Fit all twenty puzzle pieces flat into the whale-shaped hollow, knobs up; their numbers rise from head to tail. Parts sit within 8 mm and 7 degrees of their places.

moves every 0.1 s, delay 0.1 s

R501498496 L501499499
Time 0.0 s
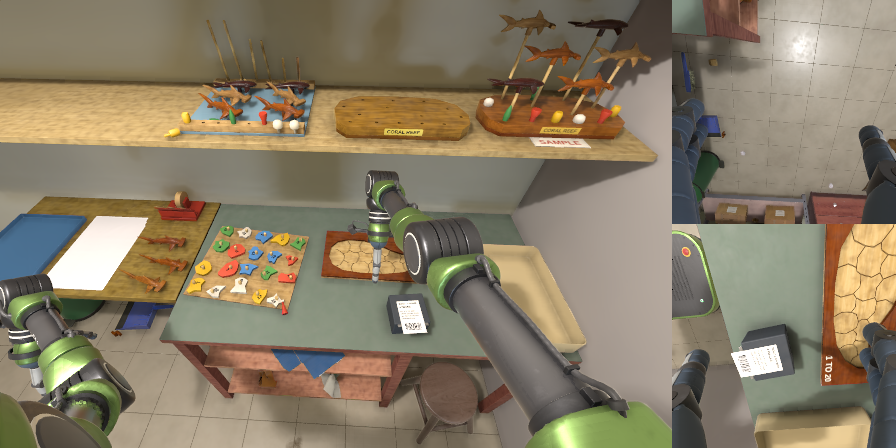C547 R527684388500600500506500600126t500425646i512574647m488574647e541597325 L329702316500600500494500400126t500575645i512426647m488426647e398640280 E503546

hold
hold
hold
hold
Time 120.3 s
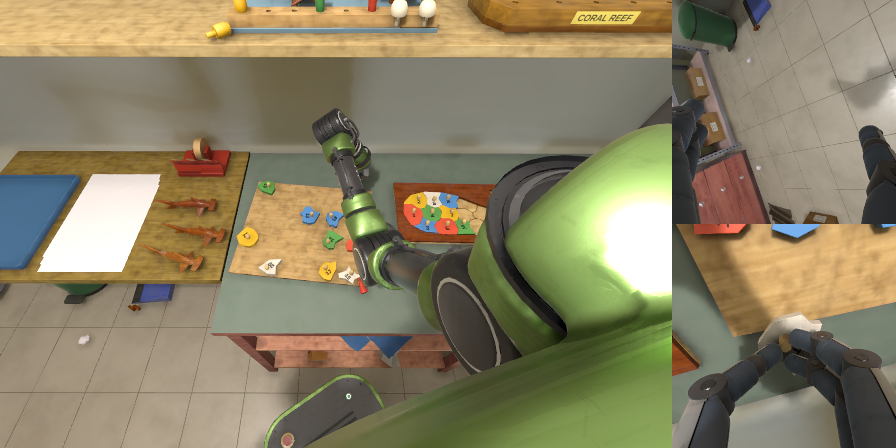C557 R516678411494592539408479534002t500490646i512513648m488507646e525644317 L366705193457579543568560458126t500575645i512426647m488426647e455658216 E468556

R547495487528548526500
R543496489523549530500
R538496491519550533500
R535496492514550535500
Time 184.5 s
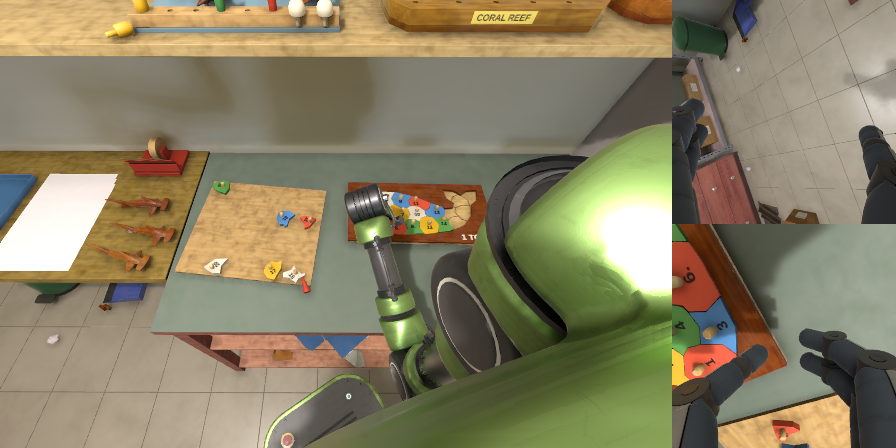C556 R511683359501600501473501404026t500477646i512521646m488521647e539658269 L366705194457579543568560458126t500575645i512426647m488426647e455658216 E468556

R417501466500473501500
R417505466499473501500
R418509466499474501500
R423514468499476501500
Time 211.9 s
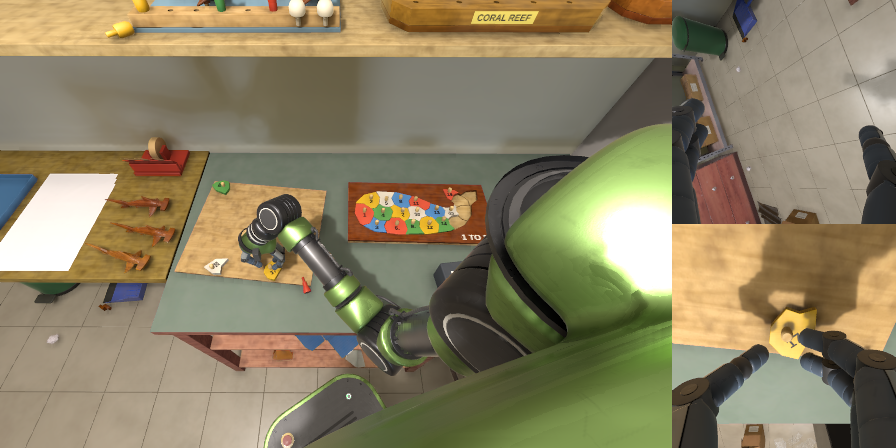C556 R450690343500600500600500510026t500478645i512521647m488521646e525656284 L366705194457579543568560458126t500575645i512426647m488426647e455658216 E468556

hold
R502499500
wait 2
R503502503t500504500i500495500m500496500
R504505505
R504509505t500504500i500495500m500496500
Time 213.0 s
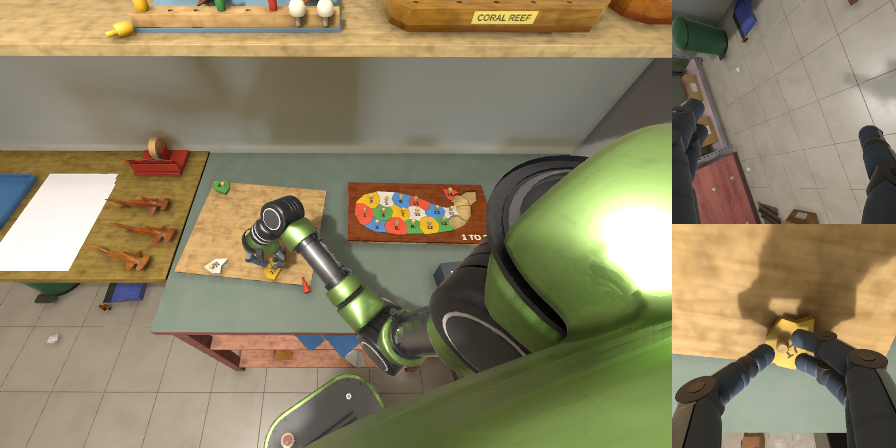C556 R451695344500600500600500510011t500485645i512512647m488514646e526656284 L366705194457579543568560458126t500575645i512426647m488426647e455658216 E468556

Rt500504500i500494499m500496500
Rt500504500i500495500m500495500
Rt500504500i500496500m500495500
R501500499t500501500i500501500m500499500
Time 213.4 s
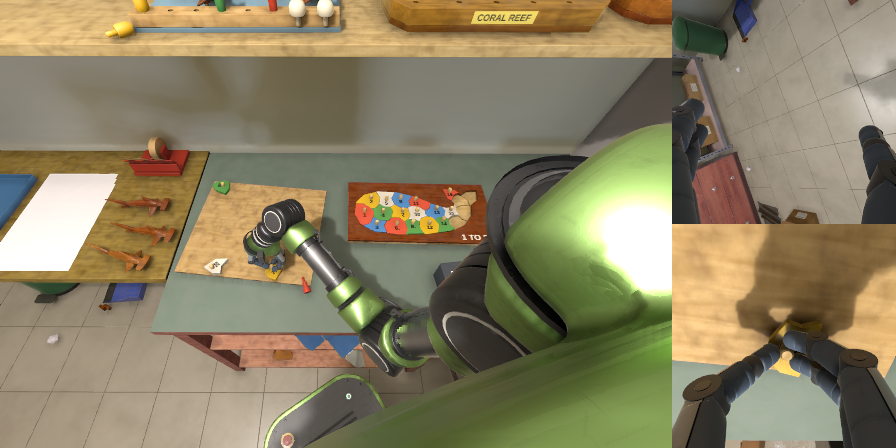C556 R451696345500600500600500510003t500489645i512507646m488511647e526656284 L366705194457579543568560458126t500575645i512426647m488426647e455658216 E468556

Rt500501499i500500499m500499499
hold
Rt500503499i500498500m500497499
hold
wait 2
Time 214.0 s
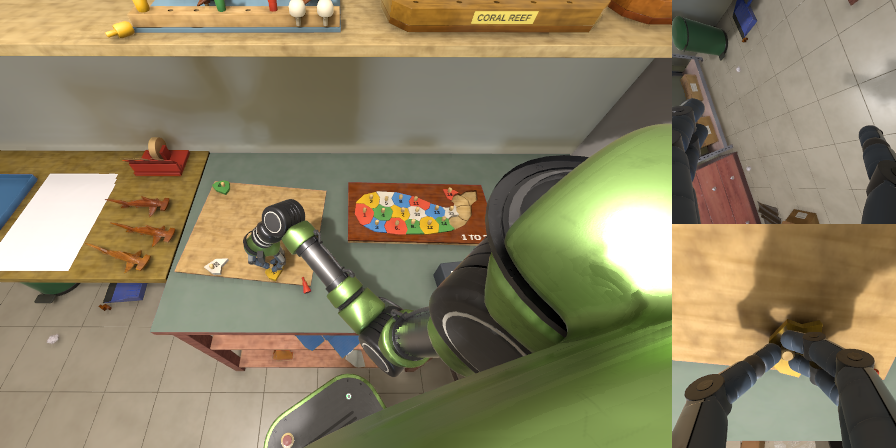C556 R451696344500600500600500510003t500488645i512506646m488512647e526656284 L366705194457579543568560458126t500575645i512426647m488426647e455658216 E468556

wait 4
Rt500499500m500501500
hold
hold
Rt500499500m500501500
hold
Rt500499500m500501500
Rt500499500i500501500m500501500
Ri500501500m500501500
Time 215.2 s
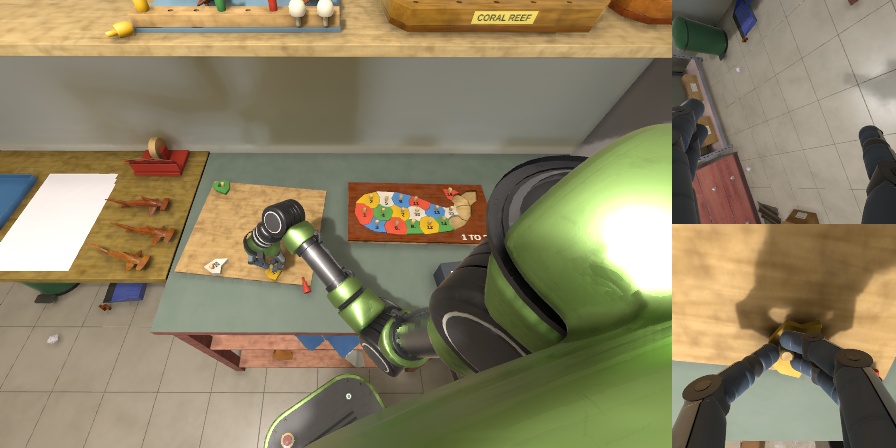C556 R451696344500600500600500510005t500487645i512506646m488513647e526656284 L366705194457579543568560458126t500575645i512426647m488426647e455658216 E468556

Rt500499500m500501500
Rm500501500
Rt500499500m500501500
Rm500501500
Rt500499500m500501500
Rm500501500
Rt500497500i500510500m500502500
Rt500492500i500515500m500507500
hold
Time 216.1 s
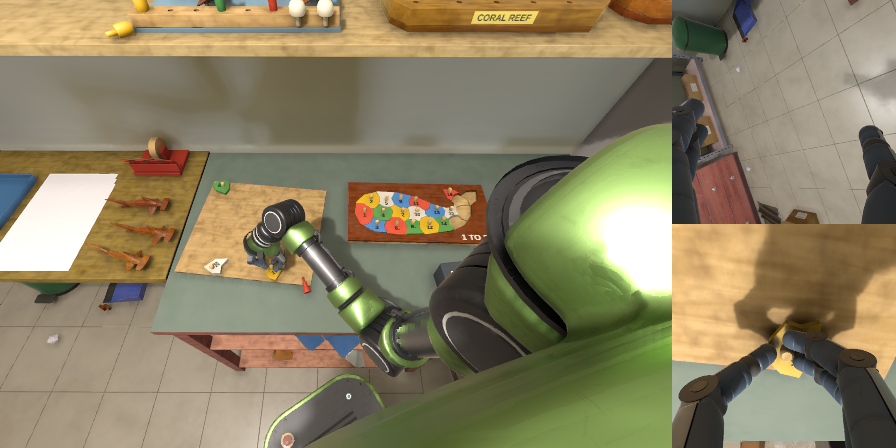C556 R451696344500600500600500510014t500483645i512513646m488516647e526656284 L366705194457579543568560458126t500575645i512426647m488426647e455658216 E468556

hold
hold
hold
R501498500
R501490500
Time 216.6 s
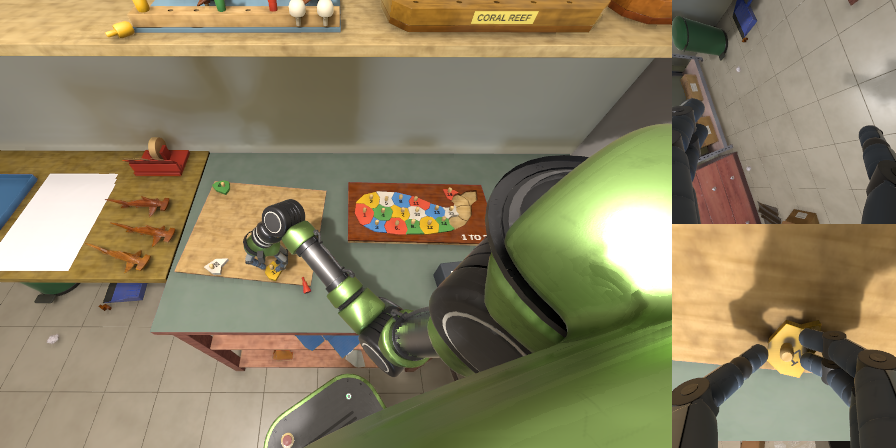C556 R451696344500600500600500510026t500478645i512521646m488521647e526656284 L366705194457579543568560458126t500575645i512426647m488426647e455658216 E468556

R501482500
R500480499500503500500
R499484499500505501500
R499490499500505501500
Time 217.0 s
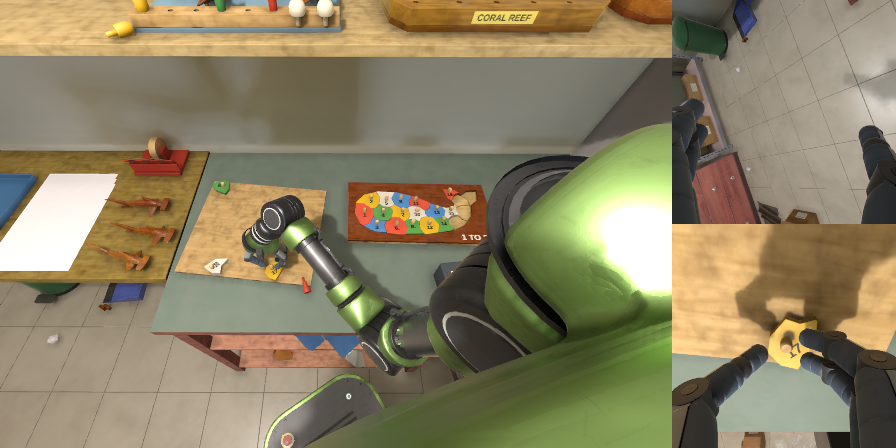C556 R451691344500600500600500508026t500478645i512521646m488521647e526656284 L366705194457579543568560458126t500575645i512426647m488426647e455658216 E468556

hold
R500497499500502500500
hold
hold
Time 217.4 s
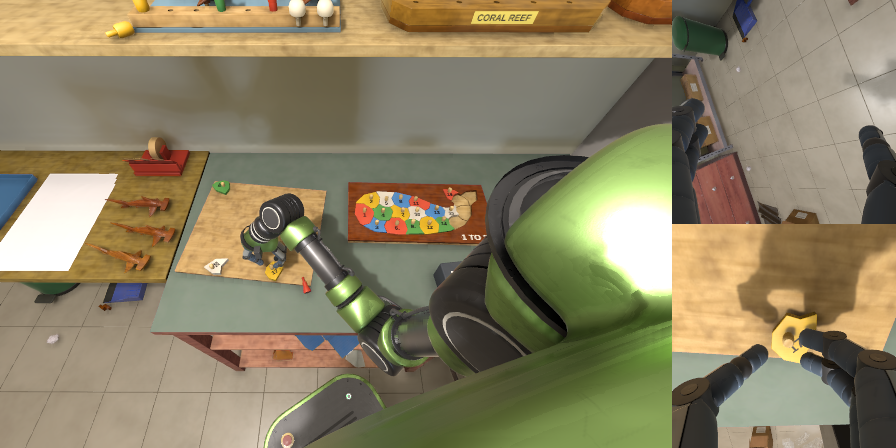C556 R451690344499600500600501505026t500478645i512521646m488521647e526656284 L366705194457579543568560458126t500575645i512426647m488426647e455658216 E468556

hold
R504502500t500504500i500496500m500495500
R506505501t500505500m500494500
R506510501t500505500i500496500m500494500
R504513500t500505500i500496500m500494499
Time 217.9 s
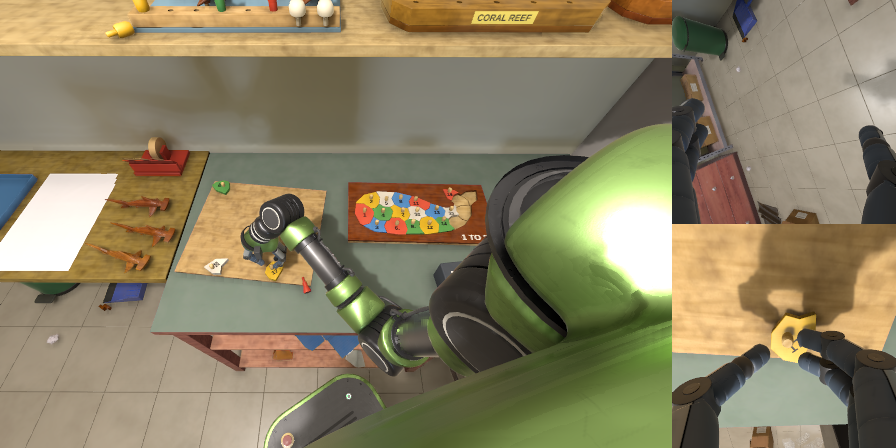C556 R452691345500600500600500504018t500482645i512518646m488516647e526656284 L366705194457579543568560458126t500575645i512426647m488426647e455658216 E468556

R502514499t500505500i500496500m500494499
R502514499t500505500i500496500m500494500
R501510499t500505500i500495500m500495500
Rt500505500i500495500m500495500
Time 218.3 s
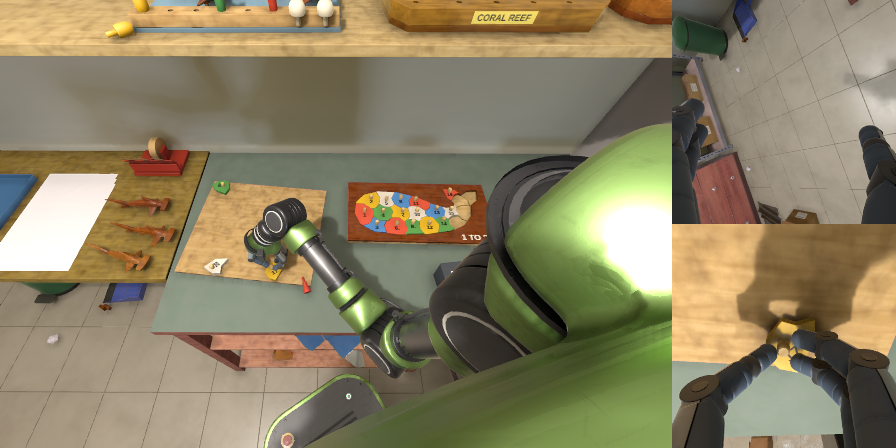C556 R452696345500600500600500504007t500487646i512513646m488510647e527657283 L366705194457579543568560458126t500575645i512426647m488426647e455658216 E468556

Rt500499500i500495500m500499500
Rt500499500i500495500
Ri500495500m500500499
Ri500495500
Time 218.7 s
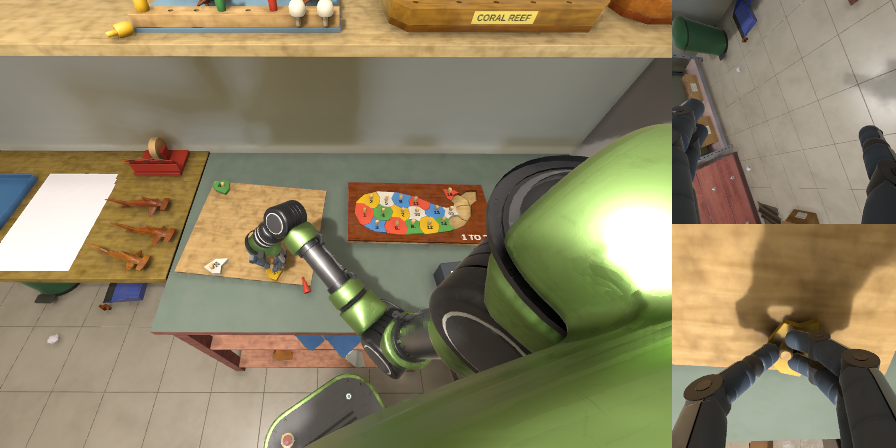C556 R452696345500600500600500504005t500487646i512508647m488510647e527657283 L366705194457579543568560458126t500575645i512426647m488426647e455658216 E468556

Rt500504499i500499499m500497499
hold
hold
Rm500496499
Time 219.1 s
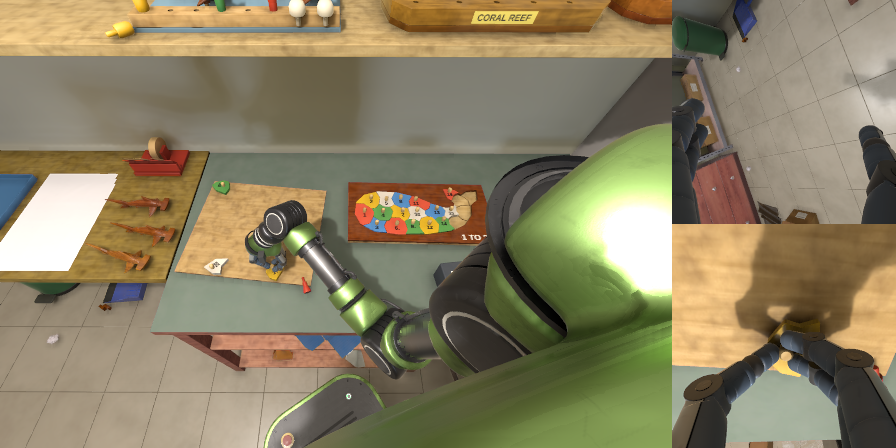C556 R452696345500600500600500504002t500489646i512506646m488510647e527657283 L366705194457579543568560458126t500575645i512426647m488426647e455658216 E468556

hold
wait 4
Rt500499500m500501500
hold
hold
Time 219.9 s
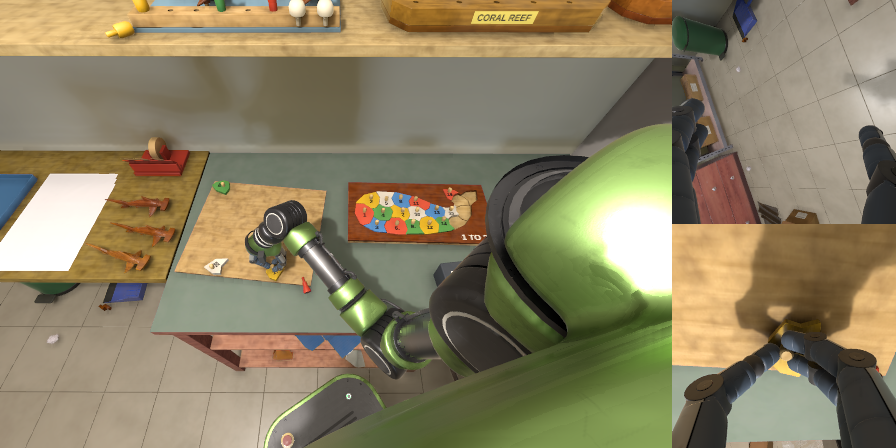C556 R452696345500600500600500504004t500488646i512507646m488510647e527657283 L366705194457579543568560458126t500575645i512426647m488426647e455658216 E468556

Rt500499500m500501500
Rm500501500
Rt500499500m500501500
Rt500499500m500501500
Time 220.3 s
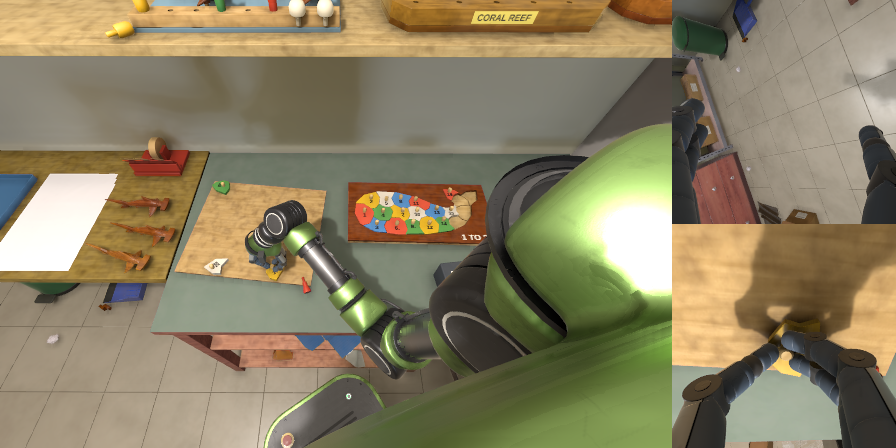C556 R452696345500600500600500504005t500487646i512507646m488511647e527657283 L366705194457579543568560458126t500575645i512426647m488426647e455658216 E468556

Rm500501500
Rt500499500m500501500
Rm500501500
Rt500499500m500501500
Rm500501500
Rt500499500m500501500
Rm500501500
Rt500498500i500509501m500503500
Rt500493500i500515501m500508500
hold
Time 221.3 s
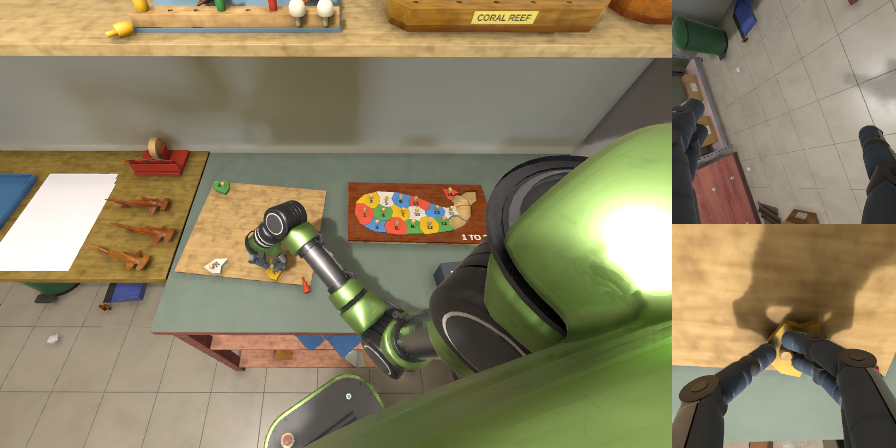C556 R452696345500600500600500504011t500484646i512510646m488515647e527657283 L366705194457579543568560458126t500575645i512426647m488426647e455658216 E468556

hold
hold
R501499500501499499500i500501500
R501498500
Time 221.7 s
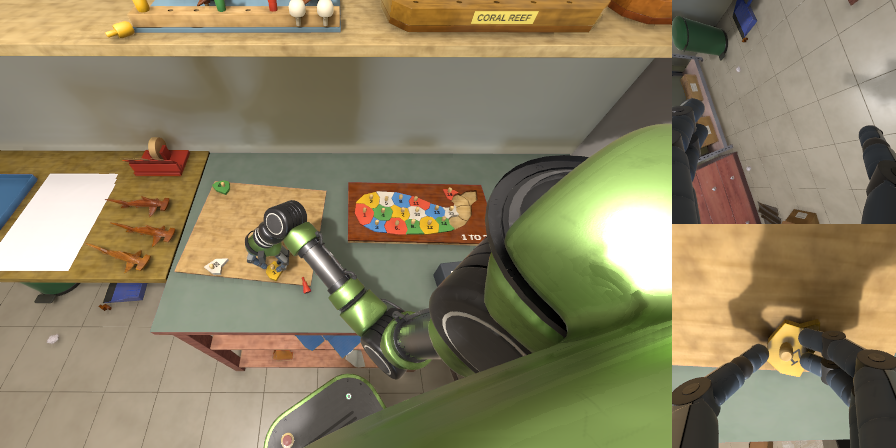C556 R452696345500600500600500504026t500478646i512521647m488521647e527657283 L366705194457579543568560458126t500575645i512426647m488426647e455658216 E468556

R501490500
R501482499500500500500
R501480495
R501484492
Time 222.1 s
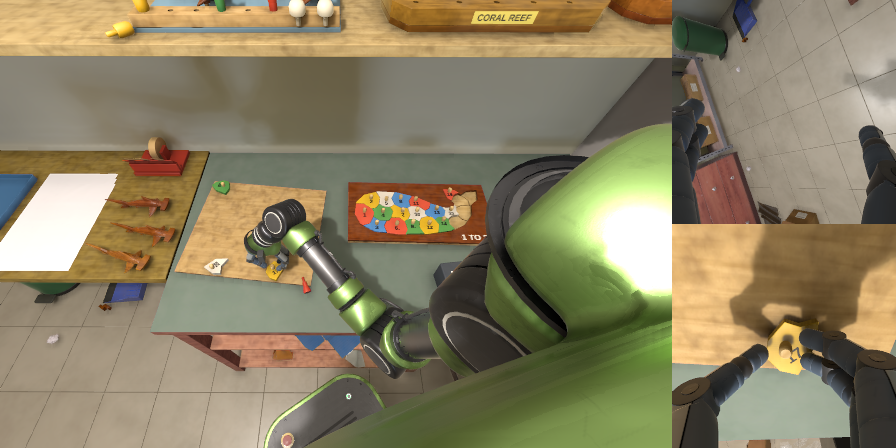C556 R452692344500600500600500505026t500478646i512521647m488521647e527656283 L366705194457579543568560458126t500575645i512426647m488426647e455658216 E468556

R501491492
hold
hold
hold
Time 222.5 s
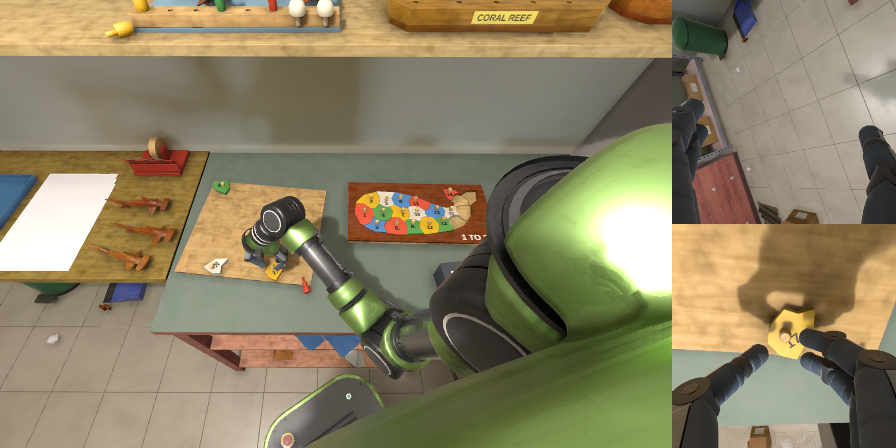C556 R452690343500600500600500505026t500478646i512521647m488521647e527657283 L366705194457579543568560458126t500575645i512426647m488426647e455658216 E468556

hold
R501504499500501500500t500506500i500495500m500494500
R501509499
R501514499t500506500i500495500m500494500
R501515500t500506500i500495500m500494500
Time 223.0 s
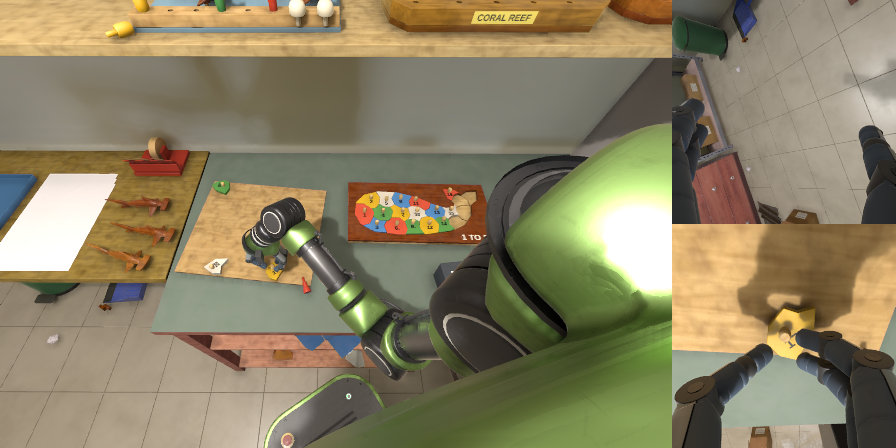C556 R452693343500600500600500504015t500484646i512517647m488516647e527657282 L366705194457579543568560458126t500575645i512426647m488426647e455658216 E468556

R501512500t500506500i500495500m500494500
R501509500t500506500i500495500m500494500
Rt500506500i500495500m500493500
Rt500501500i500499500m500493500
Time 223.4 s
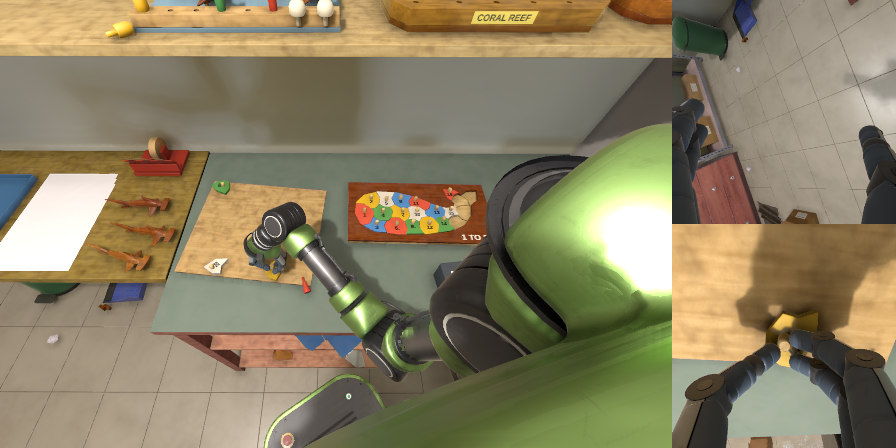C556 R452696343500600500600500504005t500489646i512513647m488510647e528657282 L366705194457579543568560458126t500575645i512426647m488426647e455658216 E468556

Rt500503499i500498499m500498499
Rt500503498i500497498m500499498
hold
Ri500497499
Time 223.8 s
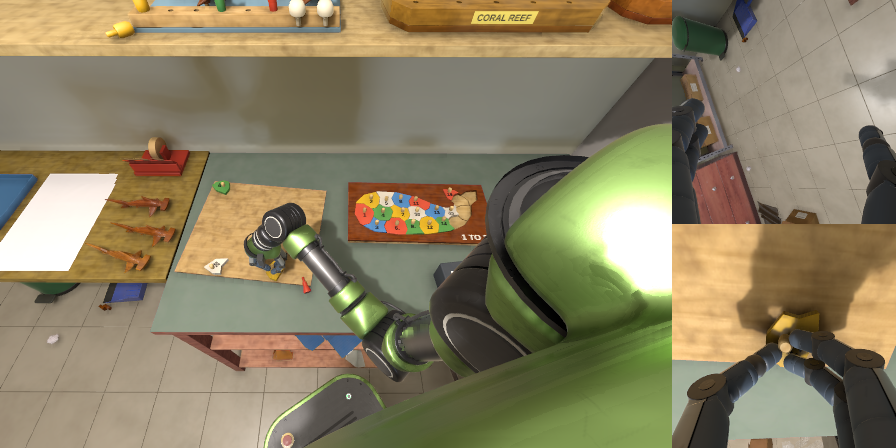C556 R452696343500600500600500504002t500490645i512513647m488506646e528657282 L366705194457579543568560458126t500575645i512426647m488426647e455658216 E468556

hold
hold
R501490499
R501480500
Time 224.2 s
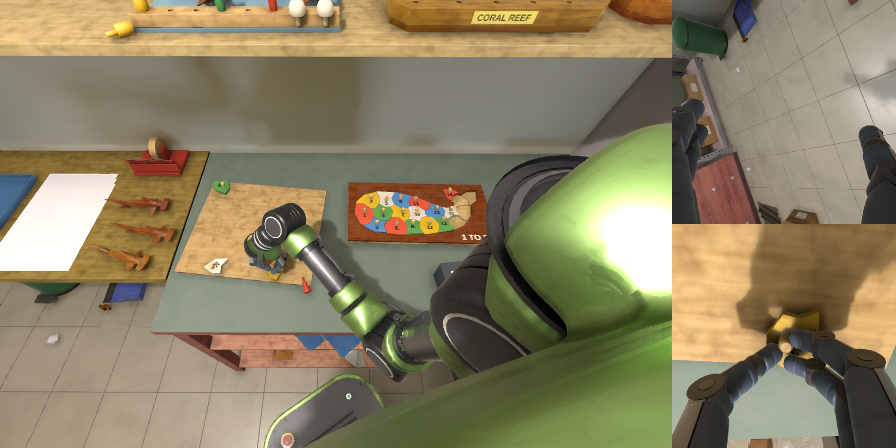C556 R452695342501600500600499504002t500490645i512513647m488506645e528657282 L366705194457579543568560458126t500575645i512426647m488426647e455658216 E468556

R503470500
R507466502500501500500
R519469505500502500500
R534474510500504500500
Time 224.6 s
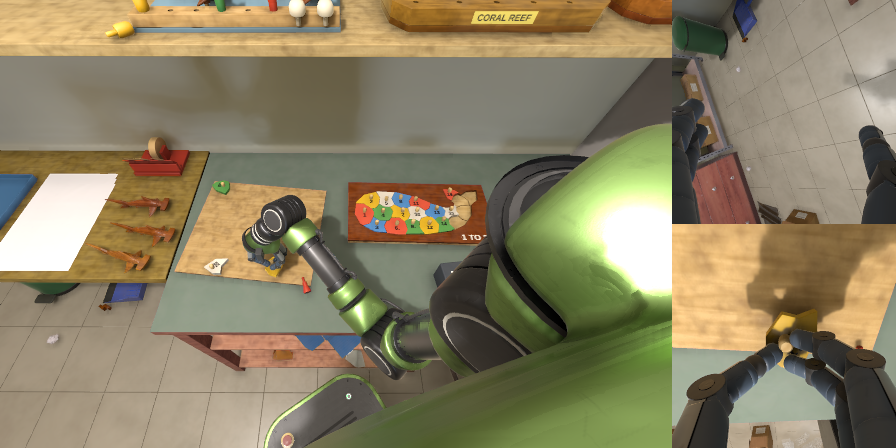C556 R454687343500600500600500503002t500490645i512513647m488506645e527657283 L366705194457579543568560458126t500575645i512426647m488426647e455658216 E468556

R552481515500507500500
R566486520500510499500
R577490523500511499500
R582494525500512499500
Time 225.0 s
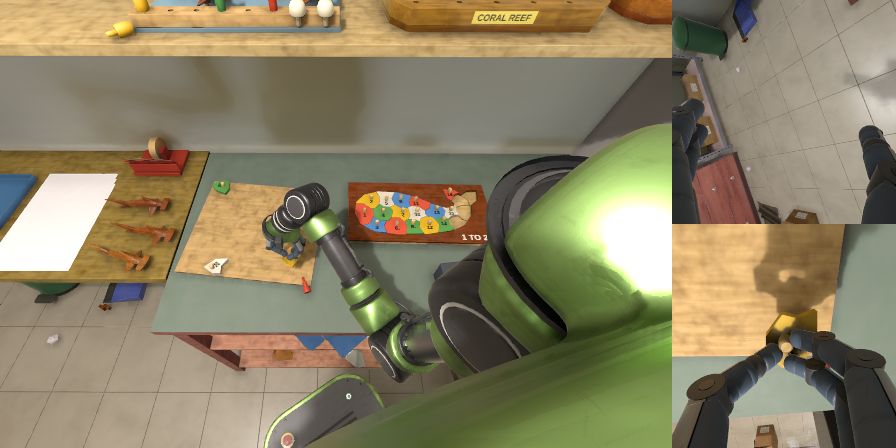C556 R471681349500600500600500495002t500490645i512513647m488506645e532657280 L366705194457579543568560458126t500575645i512426647m488426647e455658216 E468556

R585496525500513499500
R586498526500514498500
R587499526500515498500
R587500526500515498500
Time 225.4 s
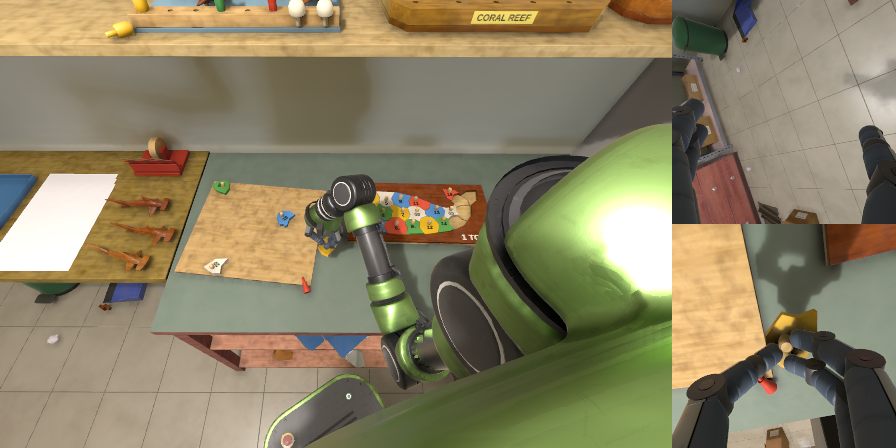C556 R497681357501600500598499481002t500490645i512513647m488506645e537658278 L366705194457579543568560458126t500575645i512426647m488426647e455658216 E468556

R587500526500514498500
R588500526500514498500
R588499526500514498500
R588500526500514498500
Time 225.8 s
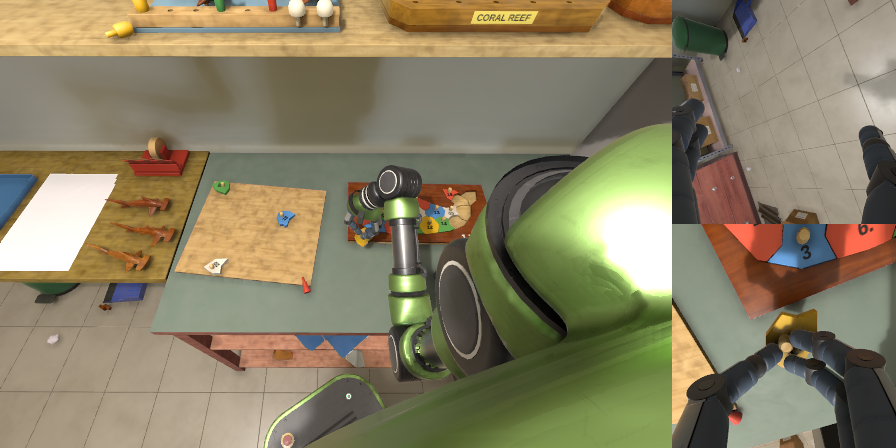C556 R523681365502600499594498466002t500490645i512513647m488506645e539658280 L366705194457579543568560458126t500575645i512426647m488426647e455658216 E468556

R587500526500513498500
R587500526500512498500
R587499526501511498500
R588499526501510498500
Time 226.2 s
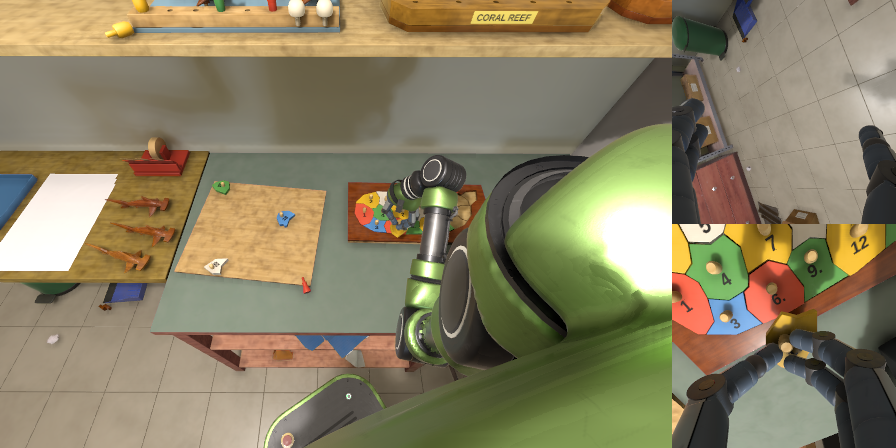C557 R549681373503600499589497454002t500490645i512513647m488506645e543656288 L366705194457579543568560458126t500575645i512426647m488426647e454658216 E468556

R588501526501510498500
R586502526500509498500
R582504524500508499500
R575507522500507499500
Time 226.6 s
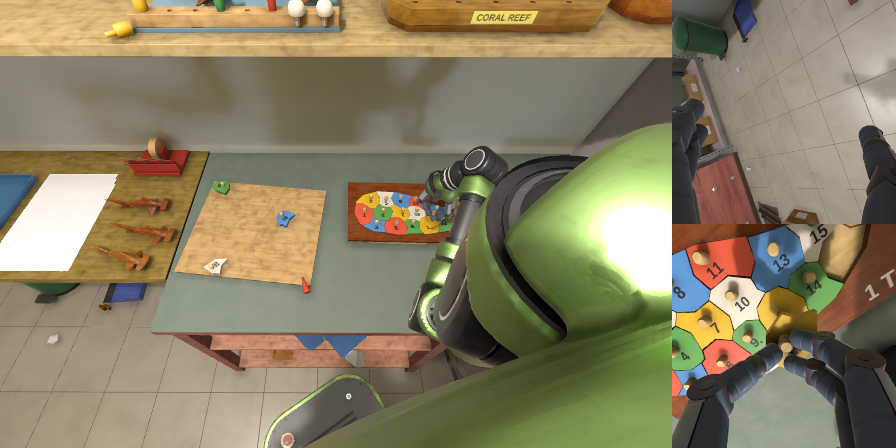C557 R578682383504600498583496445002t500490645i512513647m488506645e553652299 L366705194457579543568560458126t500575645i512426647m488426647e454658216 E468556

R562512518501505499500
R547516514501504499500
R529521508
R515522504
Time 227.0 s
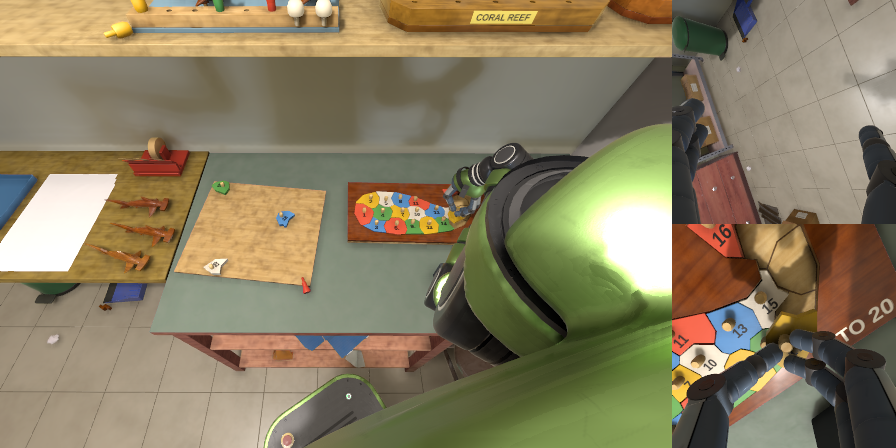C557 R593687387504600499581496441002t500490645i512513647m488506645e560648305 L366705194457579543568560458126t500575645i512426647m488426647e454658216 E468556

R505517500
hold
hold
hold
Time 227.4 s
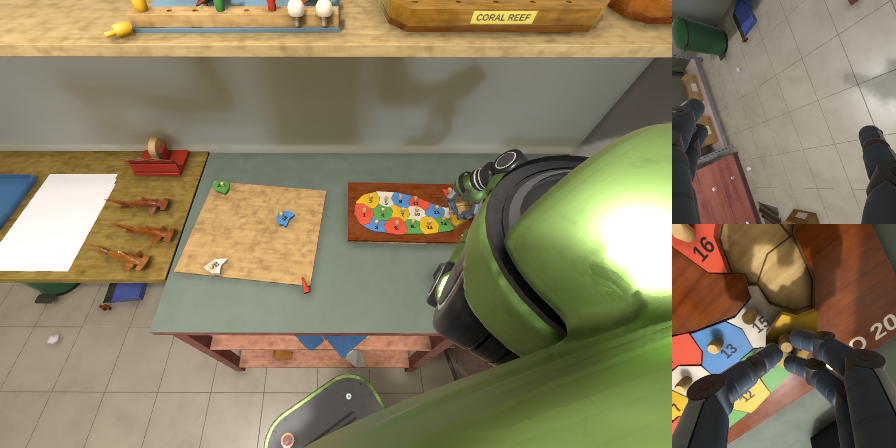C557 R594691387505600499581496441002t500490645i512513647m488506645e560649305 L366705194457579543568560458126t500575645i512426647m488426647e454658216 E468556

R500500499
hold
R500499499500501499500
R499499499499503498500
R499499499498505496500
R499500499
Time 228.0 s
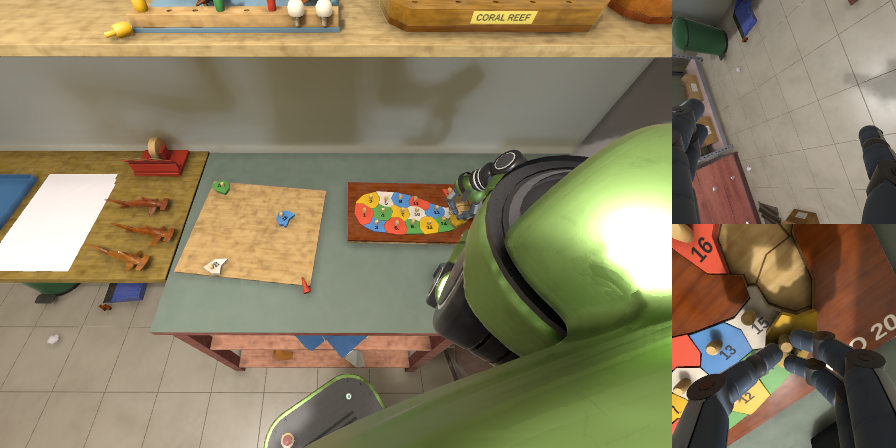C557 R593691387506600498579494439002t500490645i512513647m488506645e560649305 L366705194457579543568560458126t500575645i512426647m488426647e454658216 E468556

R499501499
R499503499
R500505499
R500506499
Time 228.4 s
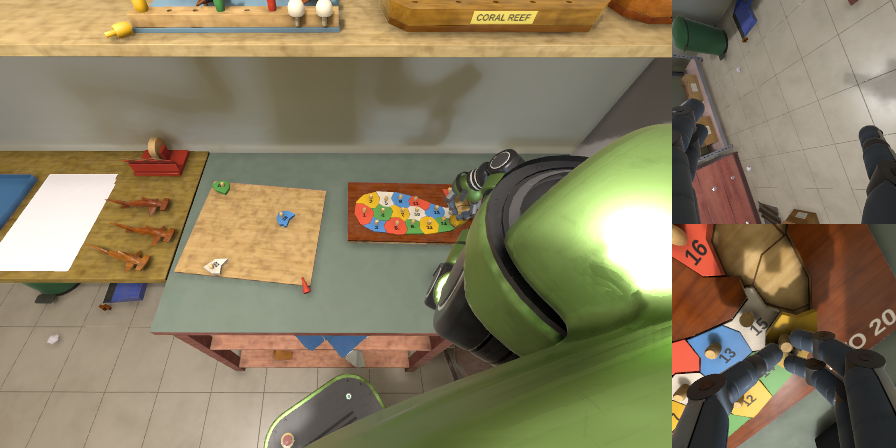C557 R593692387508600497578492438002t500490645i512513647m488506645e559649305 L366705194457579543568560458126t500575645i512426647m488426647e454658216 E468556

R500506499
R500506499500499500500
R500507499
R500507499500498500500
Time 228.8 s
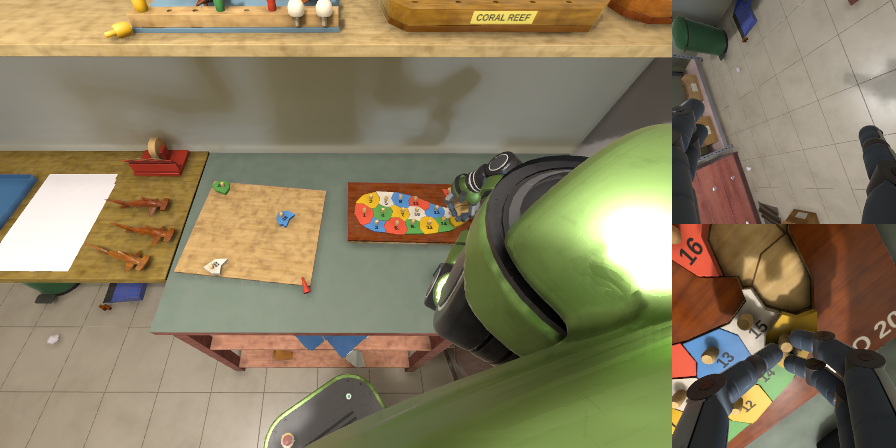C557 R593694387508600497578492438002t500490645i512513647m488506645e559649305 L366705194457579543568560458126t500575645i512426647m488426647e454658216 E468556

R500506499
R501504498502499504500
R501501498504500508500
R501500498503500508500
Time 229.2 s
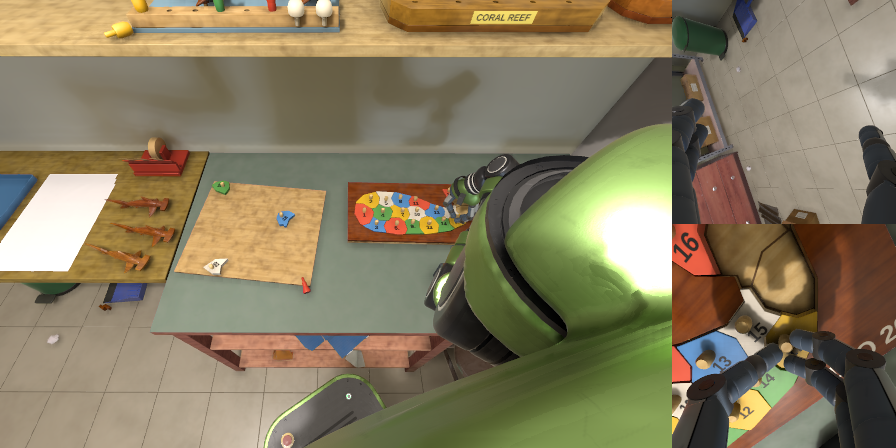C557 R594696387507600498579493439002t500490645i512513647m488506645e560649304 L366705194457579543568560458126t500575645i512426647m488426647e454658216 E468556

hold
hold
R500500499
hold
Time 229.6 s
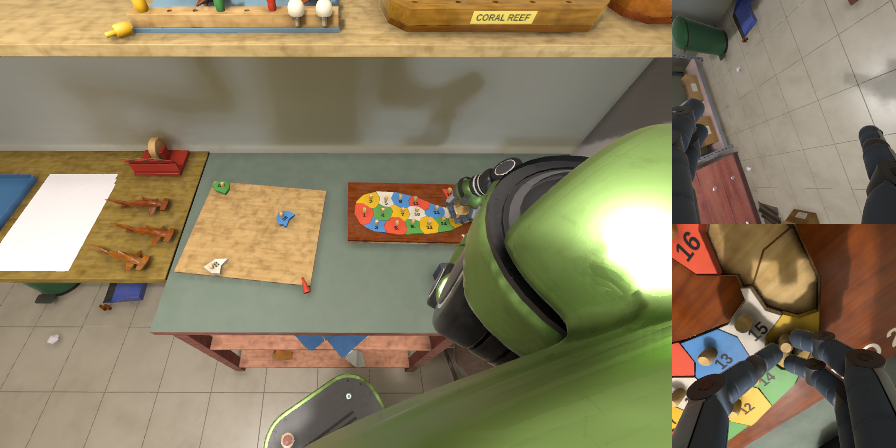C557 R594696387501600500579499439003t500490646i512514647m488506645e561649305 L366705194457579543568560458126t500575645i512426647m488426647e454658216 E468556

hold
Rt500501500i500498499
Rt500501500i500499500
Rt500498500i500502500m500502500
Rt500497500i500503500m500503500
Rt500496500i500504500m500505500
R500498499t500491500i500508500m500510501
R500489499t500490500m500511501
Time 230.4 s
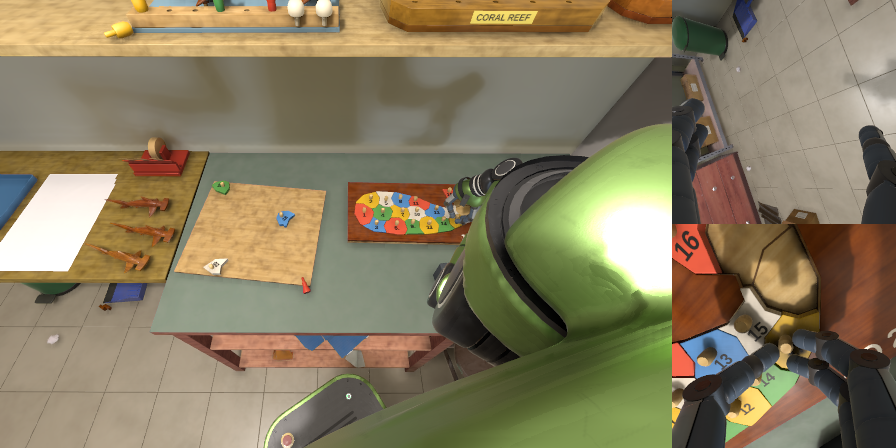C557 R594696387501600499579499439012t500485645i512518647m488511646e561649304 L366705194457579543568560458126t500575645i512426647m488426647e454658216 E468556

R499480499501499500500i500504500m500509501
R491473499t500496500i500501500m500506500
R480472499500498500500m500503500
R463475500500497500500
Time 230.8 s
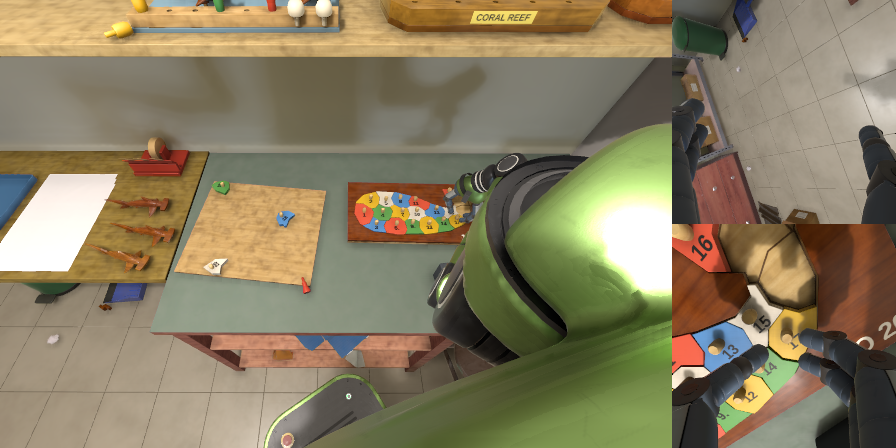C557 R591689387501600500580500440026t500478646i512522647m488520646e560649305 L366705194457579543568560458126t500575645i512426647m488426647e454658216 E468556

R447480500500496500500
R431485500500496500500
R420489501500495500500
R413493501500495501500
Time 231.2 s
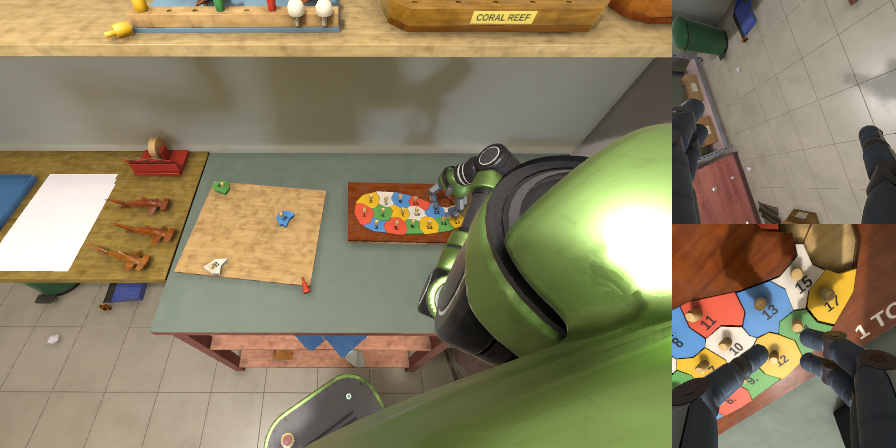C557 R573684388501600500582499443026t500478646i512522647m488521646e553651302 L366705194457579543568560458126t500575645i512426647m488426647e454658216 E468556

R411496501500495501500
R410497500500496501500
R410499500500496501500
R410499500
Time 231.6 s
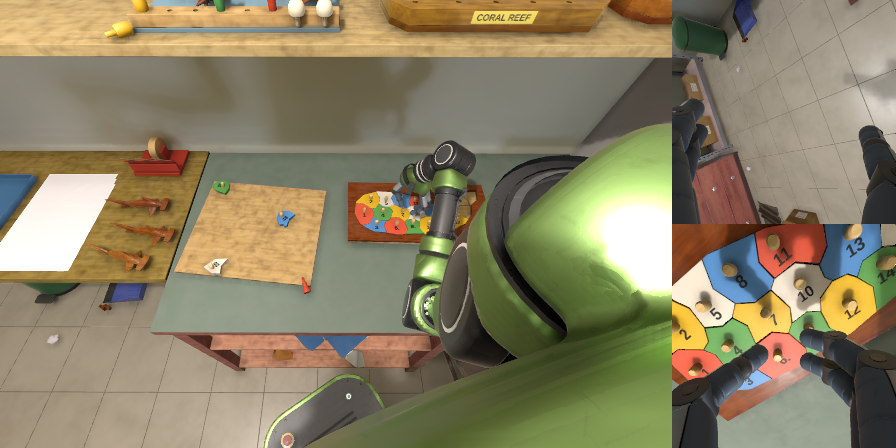C557 R546683388501600500585499447026t500478646i512522647m488521646e544654298 L366705194457579543568560458126t500575645i512426647m488426647e454658216 E468556

R410499500500497501500
R410499501501497501500
R410499501501497501500
R410499501
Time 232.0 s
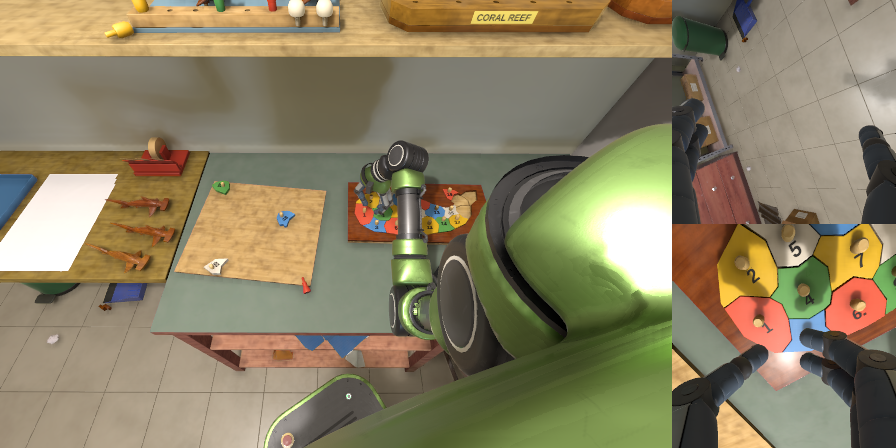C557 R518683389501600500587499450026t500478646i512522647m488521646e537654298 L366705194457579543568560458126t500575645i512426647m488426647e455658216 E468556

R410499501500498501500
R410499501500498501500
R410501501
R410504501501498501500
